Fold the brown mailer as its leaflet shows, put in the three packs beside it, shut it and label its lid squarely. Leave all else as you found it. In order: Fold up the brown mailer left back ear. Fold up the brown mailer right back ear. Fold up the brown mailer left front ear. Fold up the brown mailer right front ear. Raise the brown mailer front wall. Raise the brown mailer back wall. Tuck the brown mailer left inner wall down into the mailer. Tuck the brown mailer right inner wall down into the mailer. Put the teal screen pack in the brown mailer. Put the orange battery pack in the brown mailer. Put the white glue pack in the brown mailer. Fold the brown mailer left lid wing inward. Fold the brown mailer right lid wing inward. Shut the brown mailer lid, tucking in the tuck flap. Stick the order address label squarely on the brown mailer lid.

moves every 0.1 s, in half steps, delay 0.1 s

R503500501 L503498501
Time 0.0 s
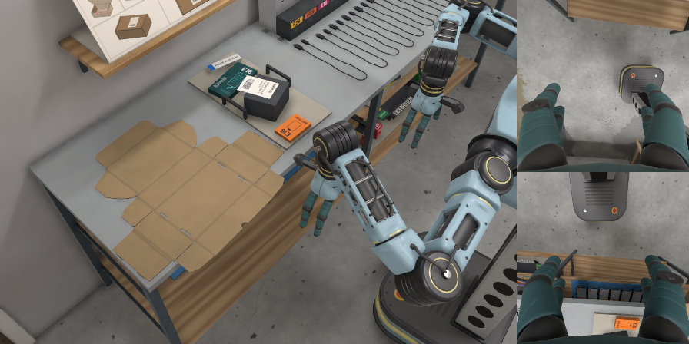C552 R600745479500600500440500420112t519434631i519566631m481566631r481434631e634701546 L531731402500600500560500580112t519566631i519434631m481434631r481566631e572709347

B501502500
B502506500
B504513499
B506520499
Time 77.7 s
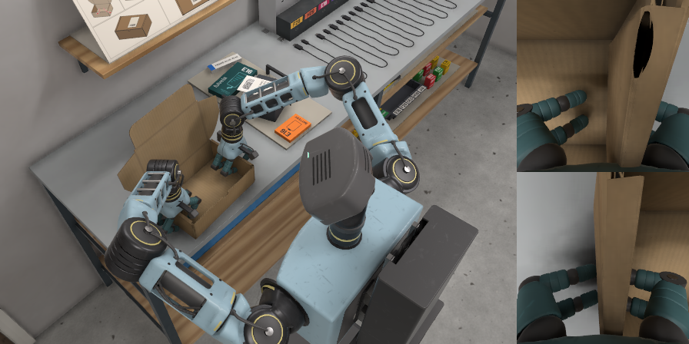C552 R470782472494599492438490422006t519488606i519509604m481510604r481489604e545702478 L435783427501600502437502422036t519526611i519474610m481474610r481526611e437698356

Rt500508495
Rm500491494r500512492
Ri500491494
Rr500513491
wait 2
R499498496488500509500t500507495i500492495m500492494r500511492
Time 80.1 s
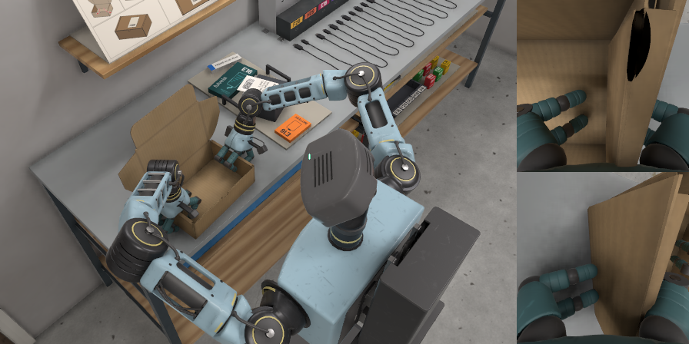C552 R469781470469587462446452431011t519487606i519514607m481514608r481487606e559713485 L435783427501600502438502422036t519526611i519473611m481473611r481526611e438698357

R502442499501500497500t500497500i500503500m500503500r500497500 L497466493499500498500
R503392503512500491500t500495500i500506500m500506500r500495500 L493416488501498497500
R508356503528500478500t500490503i500511502m500511502r500490503 L491368484507500495500i500498501m500497500
R519352503537496474500t500491504i500509503r500490504e477406464 L494352470512504493500i500503497m500502497
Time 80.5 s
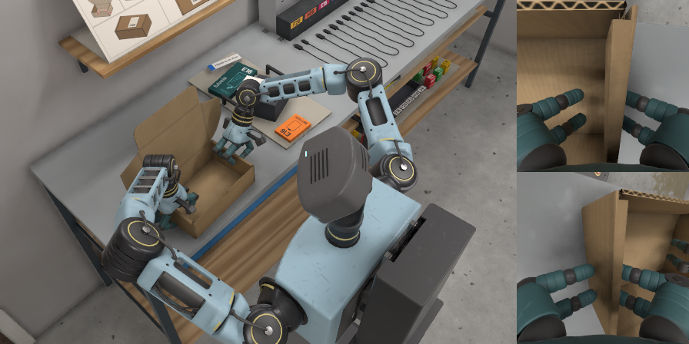C552 R469767472474591467444458429023t519481608i519520608m481520608r481482607e559706483 L434773426502600502438503421040t519526611i519470614m481470614r481526611e438693351

R557394518537484485500m500507502 L494378438512518493500m500503497
R594444536529470501500t500497501r500496502 L492416400510534494500i500503497m500502498
R610482542520464512500i500502501 L495450369508546499500
R597496537513468512500t500499500 L500466354505554502500t500497499i500503498m500503498r500497499
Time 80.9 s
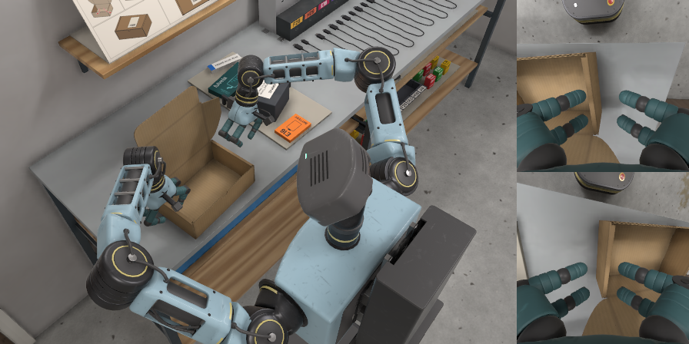C552 R481753477480596482453474416035t519474610i519526611m481526610r481475610e569699481 L432755412506599509427510433036t519526611i519473611m481473611r481526611e436688332

R560500521507480508500 L499476347505556502500i500503498m500503498r500497498e490542345
L496480344503556501500t500497499i500504499m500503499r500497499
L493482343503556501500i500501500m500501500r500500499
R501500497 L493482343503556503500t500496498i500503498m500503498r500497498
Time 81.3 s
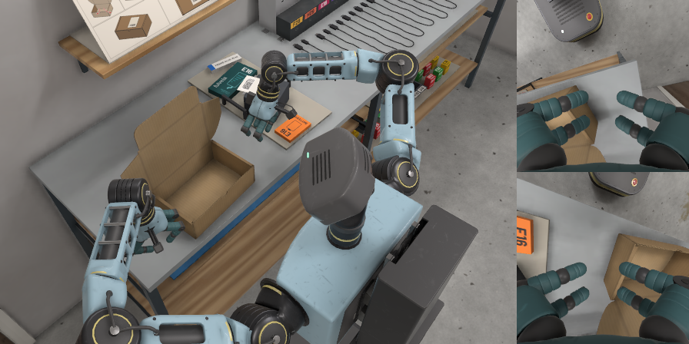C552 R489753479478596483462475411036t519474610i519526611m481526610r481474610e577702482 L432751386507599510409511460030t519523609i519477609m481476610r481524609e435697304

R504500499502500499500 L498482344503558503500t500499500i500501500m500502500r500498500
L499482346503558503500i500501500
Rr500499500 L499482346503556503500
L498482350503554501500t500501500
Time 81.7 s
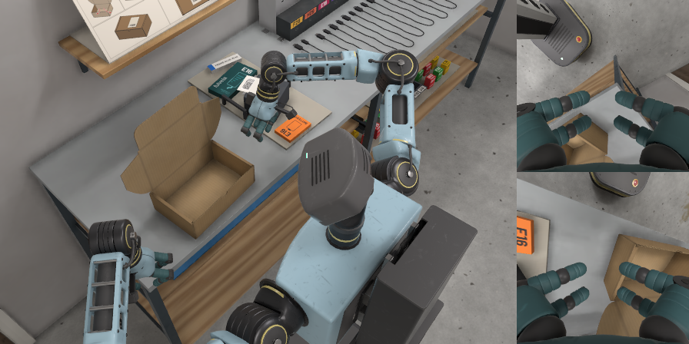C552 R489753479478596484462476411036t519474610i519526611m481526610r481474610e578702482 L431748360508599512401509493027t519521609i519478609m481478609r481522609e443716282

L498486371501548502500
L500490399499538503500e540560465
L501494439e525526481
hold
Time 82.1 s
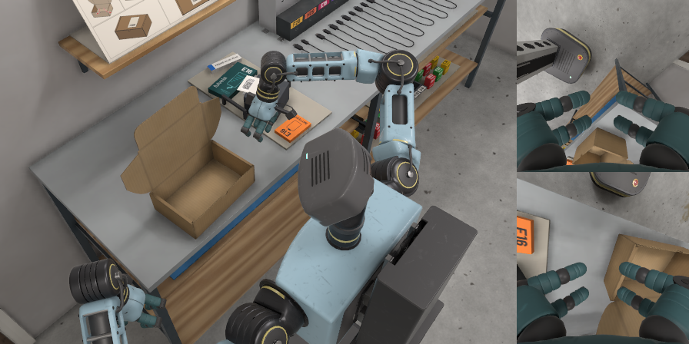C552 R489753479478596484462476411036t519474610i519526611m481526610r481474610e577702482 L430746342510599512401508515028t519522609i519478609m481478609r481522609e449729275

L501498491497504499500
L501500497
hold
hold
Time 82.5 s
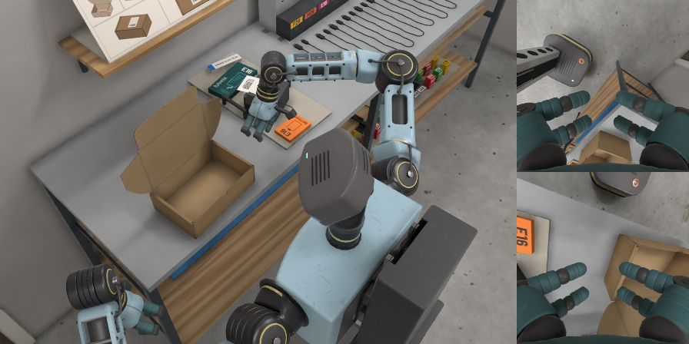C552 R489753479478596484461476411036t519474610i519526611m481526610r481474610e577702482 L430745340510599510402508518028t519522609i519478609m481478609r481522609e451730274

hold
L504498499
R504500500
L504498500
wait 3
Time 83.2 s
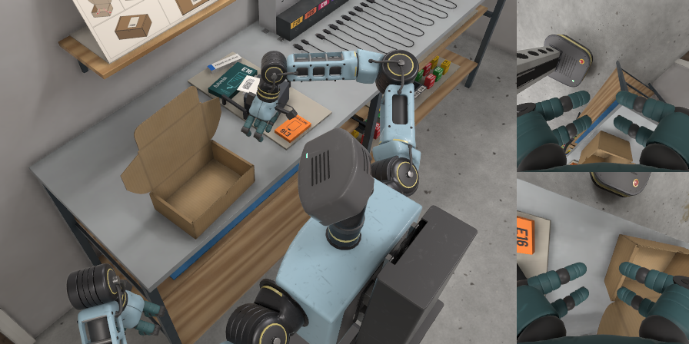C552 R489753479478596484462476411036t519474610i519526611m481526610r481474610e578702482 L430745340510599510402508518028t519522609i519478609m481478609r481522609e451730274

hold
B500495504
B499487511
L504498500 B498477520
R509500505 B497467527
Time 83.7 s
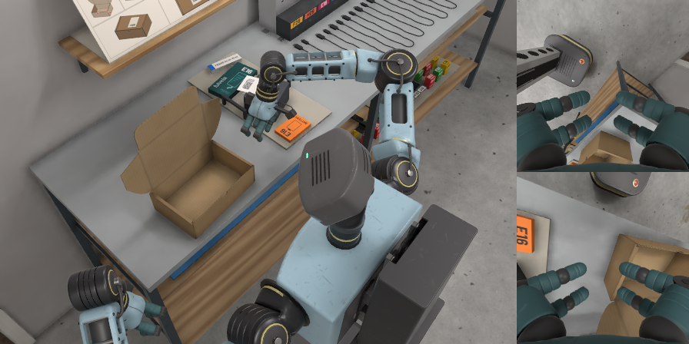C552 R488753480479596484463476410036t519474610i519526611m481526610r481474610e578702484 L432746339510599511402509517028t519522609i519478609m481478609r481522609e453730274

B497458535
B497451542
B497444548
R500500500 B497438552
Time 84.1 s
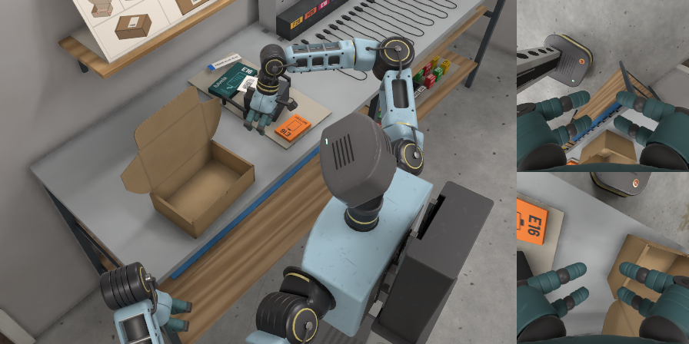C552 R489753487480596481473476407036t519474610i519526611m481526610r481474610e576702504 L448745341509599511400508505028t519522609i519478609m481478609r481522609e480730279

B497433556
B497430559
B497428560
B497428561
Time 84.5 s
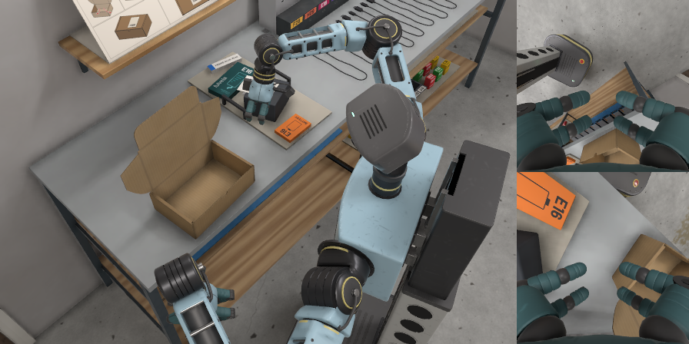C552 R488753496483596478487476404036t519474610i519526611m481526610r481474610e572702522 L468745346507599513401508491028t519522609i519478609m481478609r481522609e505730288

B498429561
B498431559
B497434556
B497438552
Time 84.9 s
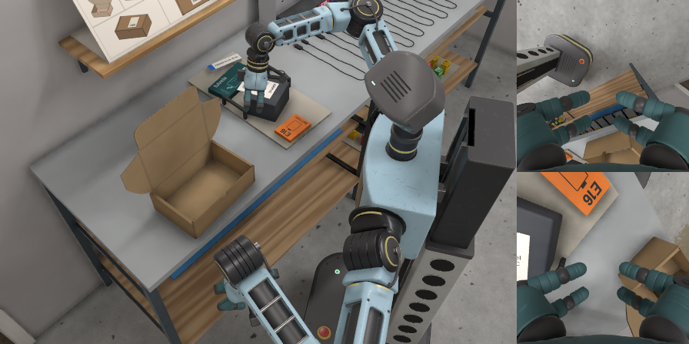C552 R483754508488596476505476403036t519474610i519526611m481526610r481474610e560702553 L493745357505599514404508472028t519522609i519478609m481478609r481522609e544730309

B497444547
B497452541
B497460534
B498469527
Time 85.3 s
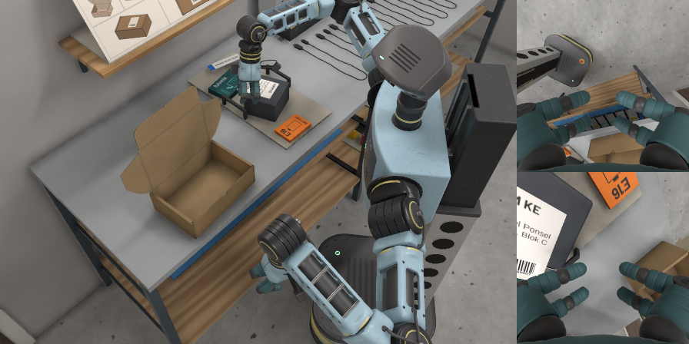C552 R480754516491596474518476405036t519474610i519526611m481526610r481474610e550702569 L509745368503599514409508460028t519522609i519478609m481478609r481522609e565730325

B498478519
B499487510
hold
hold
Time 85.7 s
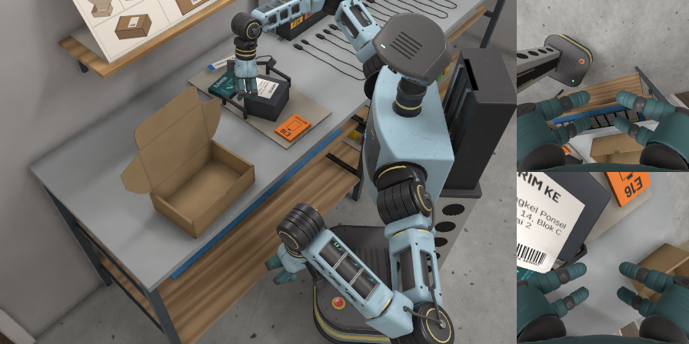C552 R478754519492596474523476406036t519474610i519526611m481526610r481474610e547702573 L515745372502599514411508456028t519522609i519478609m481478609r481522609e570730331

hold
hold
hold
hold
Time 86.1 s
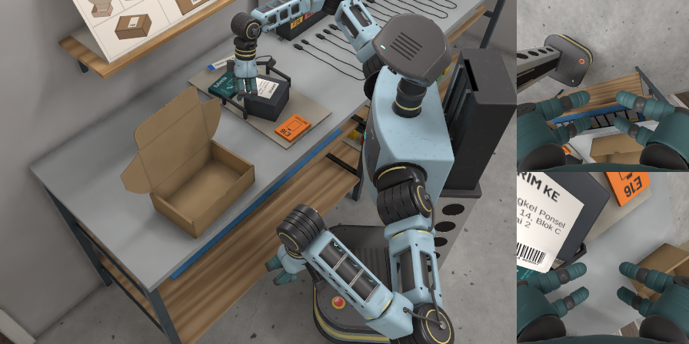C552 R478753518492596474523476406036t519474610i519526611m481526610r481474610e547702574 L514745371502599514411508456028t519522609i519478609m481478609r481522609e570730331

hold
hold
R496488521503496503500t500489509i500512510m500512510r500488510
R491476547506492509500t500481519i500522520m500522521r500478521
R484472584507484517500t500474518i500526518m500526518r500474518
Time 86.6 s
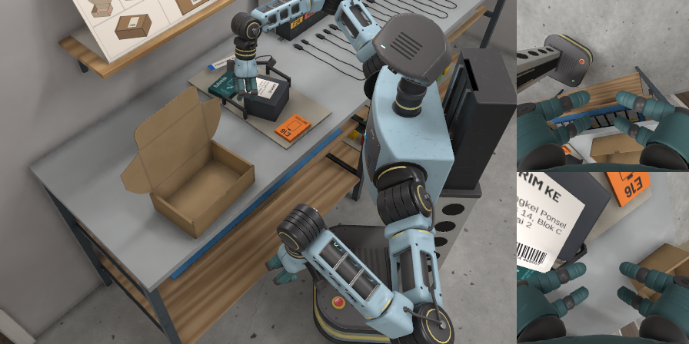C552 R477753520492596475524477406049t519468617i519532617m481532616r481468616e548702574 L514745371502599514411508456028t519522609i519478609m481478609r481522609e570730331

R483480613509480522500
R492490637512474530500t500490503i500512503m500513503r500487503
R504500649512472534500t500494501
R516506653512468534500
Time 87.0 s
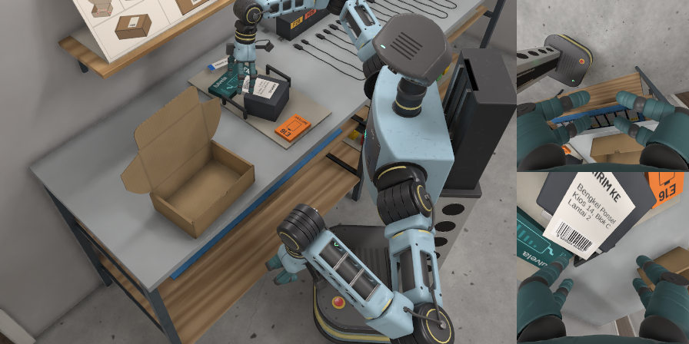C552 R475749539481596478538486409095t519445631i519556631m481556631r481444631e558708580 L514745371502599514411508456028t519522609i519478609m481478609r481522609e570730331

R520516653513464532500t500498500r500499500
R510530644514458525500
R497550628518454519500
R479578592525452509500
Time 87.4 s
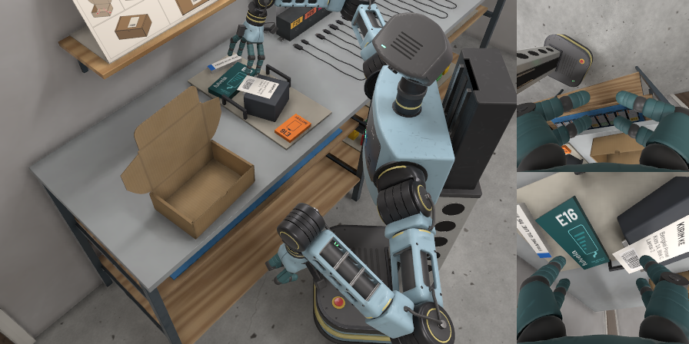C552 R477752565469593478559500419100t519442631i519558631m481558631r481442631e568718585 L515745372502599514411508456028t519522609i519478609m481478609r481522609e570730331

R471600557531456503500
R470590523529466497500
R477564503523478493500
R490534496
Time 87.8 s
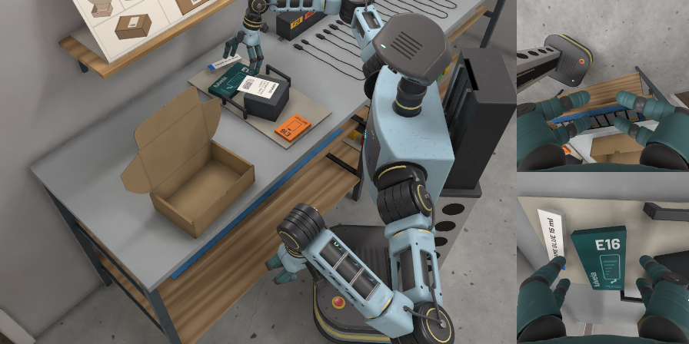C552 R473766575472595484576511436100t519442631i519558631m481558631r481442631e564718584 L514745372502599514411508456028t519522609i519478609m481478609r481522609e570730331

hold
hold
hold
hold
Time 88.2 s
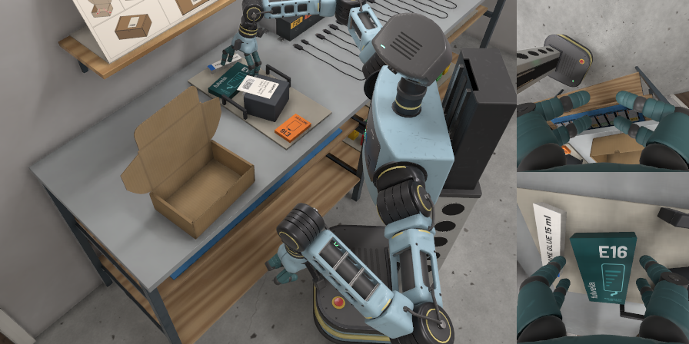C552 R471770574476596488579513440100t519442631i519558631m481558631r481442631e561717583 L515745372502599514411508456028t519522609i519478609m481478609r481522609e570730331

hold
hold
R499498498
hold
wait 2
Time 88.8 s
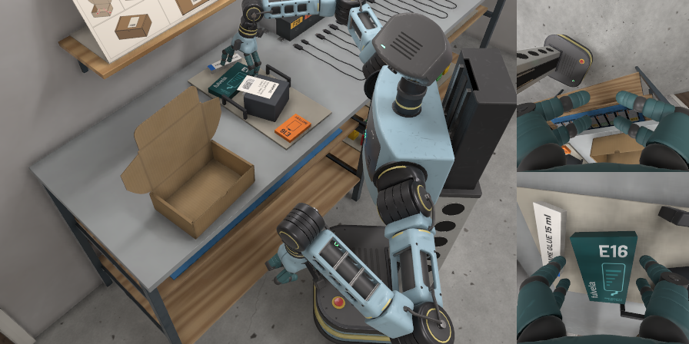C552 R471770574475596488579513440100t519442631i519558631m481558631r481442631e561717583 L515745372502599514411508456028t519522609i519478609m481478609r481522609e570730331

hold
Ri500501500
Rt500498500i500503500m500502500r500497500
Rt500495500i500505500m500505500r500495500
Rt500493500i500507500m500507500r500493500
hold
Rt500497500r500497500
hold
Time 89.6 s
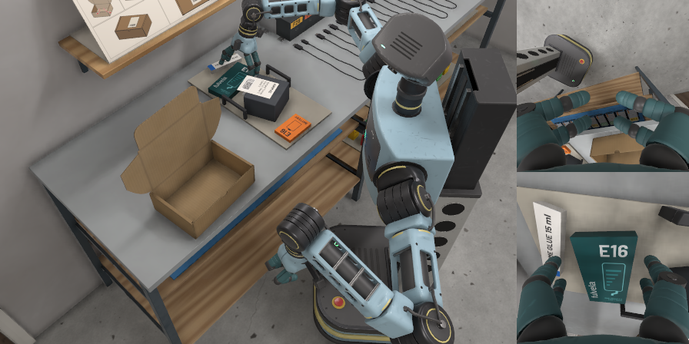C552 R471770574475596488579513440112t519434631i519566631m481566631r481434631e561717583 L515745372502599514411508456028t519522609i519478609m481478609r481522609e570730331

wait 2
R494512491506496489500t500505500i500494500m500494500r500506500
R487524484513494478500
R483530479518494469500t500505500i500495500m500495500r500505500
R485526478517494467500t500505500i500495500m500495500r500505500e419472459
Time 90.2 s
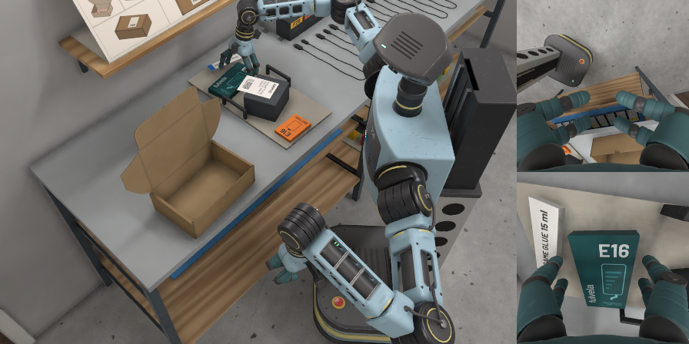C552 R469774572486599493581508442105t519439631i519560631m481560631r481440631e553715580 L515745372502599514411508456028t519522609i519478609m481478609r481522609e570730331

R489518483515496473500t500505500i500495500m500495500r500505500
R493510488510498481500t500504500i500495500m500495500r500505500
R498504494506500489500t500504500i500495500m500495500r500505500
Rt500504500i500495500m500495500r500505500
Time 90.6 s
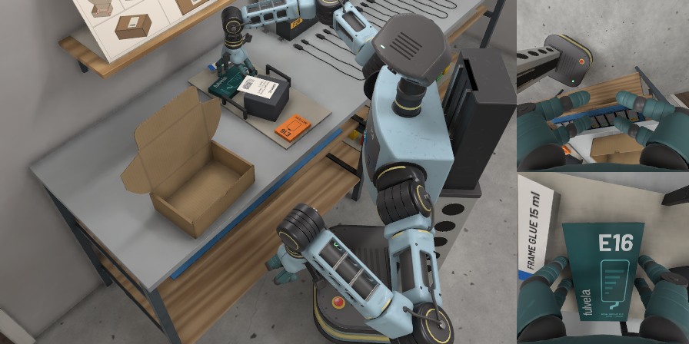C552 R468776570499600500583500444093t519445631i519554631m481554631r481446631e544712575 L514745371502599514411508456028t519522609i519478609m481478609r481522609e570730331

R502500499t500504500i500495500m500495500r500505500
Rt500504500i500495500m500495500r500505500
Rt500504500i500495500m500495500r500505500
Rt500504500i500495500m500495500r500501500
Rt500501500i500498500m500498500r500502500
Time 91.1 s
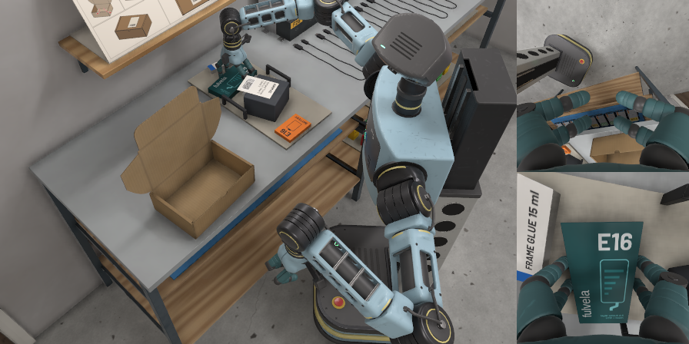C552 R468777570500600500583500444083t519450631i519549631m481549631r481450631e543712574 L515745371502599514411508456028t519522609i519478609m481478609r481522609e570730331

R503496501499500503500t500505501i500492501m500491501r500509501
R510486509490498506500t500509501i500485501m500485501r500517501
R520474518481498512500t500512500i500481500m500481500r500520500
R525462525470498521500
R522452523462498528500
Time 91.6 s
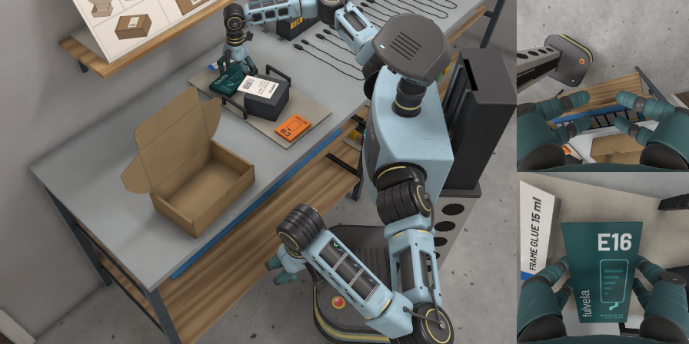C552 R470773572494599491583500445080t519452631i519548631m481548631r481452631e550713578 L514745371502599514411508456028t519522609i519478609m481478609r481522609e570730331

R520432513455498533500
R524412495454498536500
R539396458464498529500
R556394419478496520500
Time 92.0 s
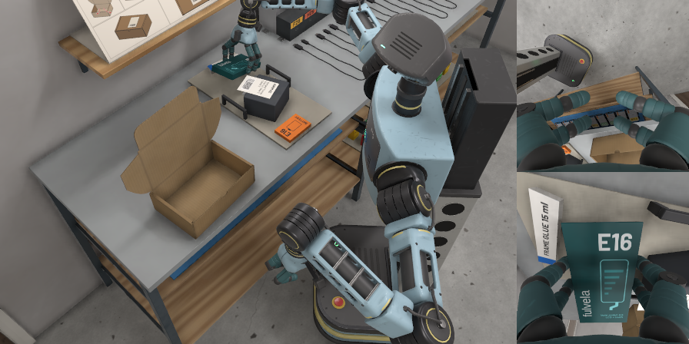C552 R473760571475591467584503445080t519452631i519548631m481548631r481452631e563717584 L514745372502599514411508456028t519522609i519478609m481478609r481522609e570730331

R567406387495496509500
R571426364506494500500
R567450348513494495500
R559470341516492491500
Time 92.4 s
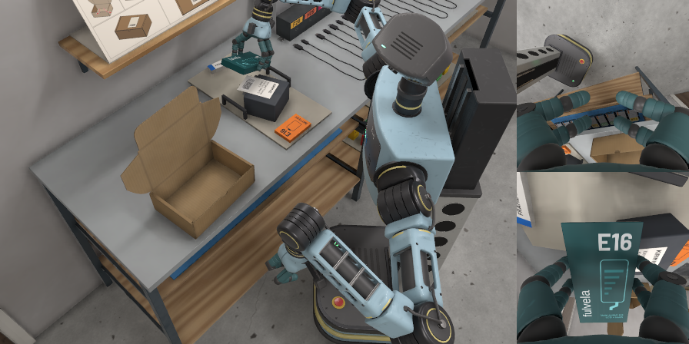C552 R484746550473590467585506447080t519452631i519548631m481548631r481452631e570719585 L515745372502599514411508456028t519522609i519478609m481478609r481522609e570730331

R548488334515492490500e458454487
R538500330517492489500e434434475
R522510328517496489500e410418458
R508514327517500489500e391410438
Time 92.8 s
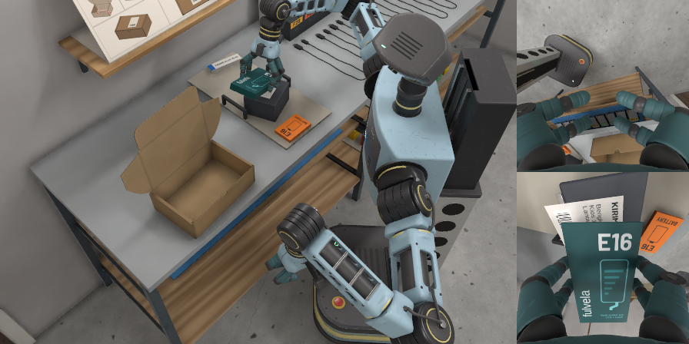C552 R491745522479595476587507451080t519452631i519548631m481548631r481452631e561709582 L515745372502599514411508456028t519522609i519478609m481478609r481522609e570730331

R489516328514504488500e374408410
R473518330514508488500e367414383
R454518335516510487500e367428357
R440518339516512487500
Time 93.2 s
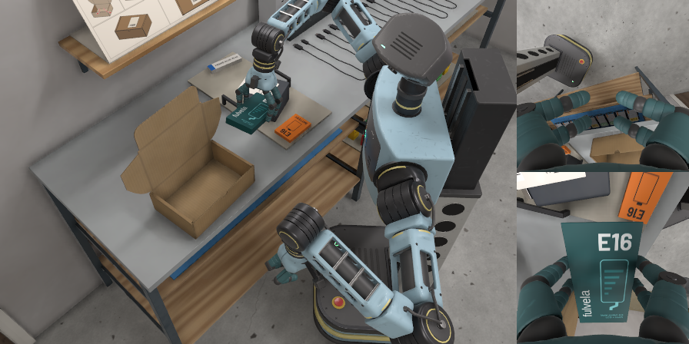C552 R487748493486598486586505448080t519452631i519548631m481548631r481452631e539694564 L514745371502599514411508456028t519522609i519478609m481478609r481522609e570730331

R423518345516514487500
R411520353514514488500
R396524363512514487500
R392526380510512487500
